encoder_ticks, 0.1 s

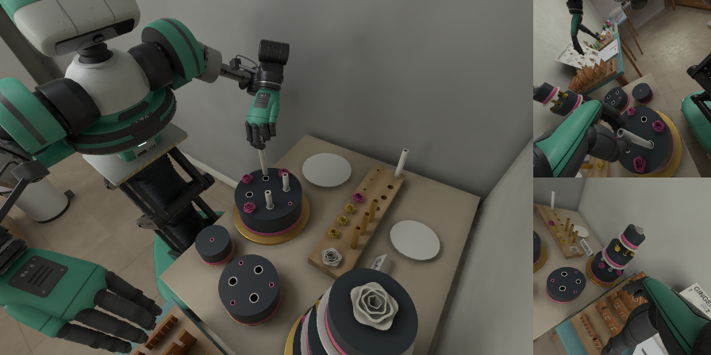R joints 57 60 -19 108 74 -90 6, 519 -294 314, 1 0 -100, 91 41 1, 96, tips 15 -12 123, 21 106 124, 4 106 125, -13 107 122, -28 104 102. L joints 38 47 -12 126 87 -95 -22, 396 163 238, -1 0 -100, -28 96 0, 7, tips 15 -34 124, 24 -58 125, 6 -54 125, -10 -42 56, -22 -42 51. Torso joints 223. Base. Camera 796 -237 678, -49 50 -71, 78 62 -11
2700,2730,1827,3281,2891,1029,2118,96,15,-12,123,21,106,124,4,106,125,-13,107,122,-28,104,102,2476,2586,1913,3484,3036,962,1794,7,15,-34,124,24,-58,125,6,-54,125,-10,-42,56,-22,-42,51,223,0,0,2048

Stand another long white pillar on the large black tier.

2700,2730,1827,3281,2891,1029,2118,96,15,-12,123,21,106,124,4,106,125,-13,107,122,-28,104,102,2458,2588,1922,3482,3037,972,1783,0,16,-45,121,23,-52,123,6,-50,122,-10,-41,57,-21,-41,51,223,0,0,2048
